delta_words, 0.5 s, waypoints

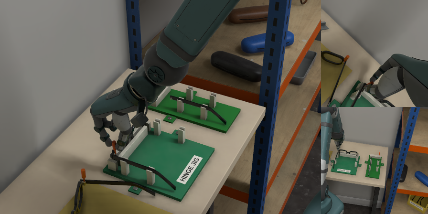R -112 698 781, 0 100 0, -89 0 46, 2, tips 17 34 124, 16 58 126, 7 45 70. Camera 775, -2 62 79, 100 3 0

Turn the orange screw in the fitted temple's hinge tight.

R right 0 close 2t494510499i507492499m500500499
